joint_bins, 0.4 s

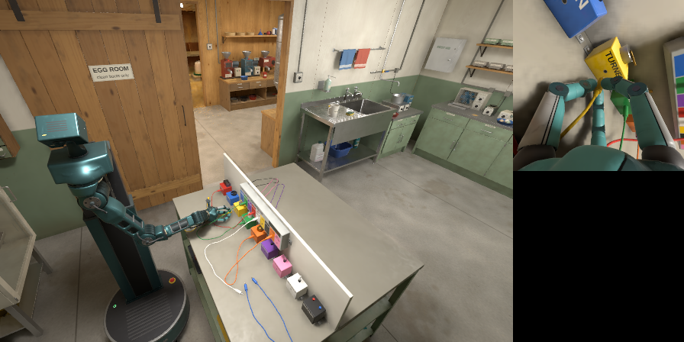R joints -82 19 86 43 -67 26, 75 610 891, 1 95 -32, 87 15 48, 7, tips 0 -12 151, 12 7 151, -9 5 151. Torso joints 644. Base. Camera 1085 196 1943, -71 43 -56, 50 87 3

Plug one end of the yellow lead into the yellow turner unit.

128 130 125 128 129 127 25 128 128 128 128 128 128 128 128 128 128 128 128 128
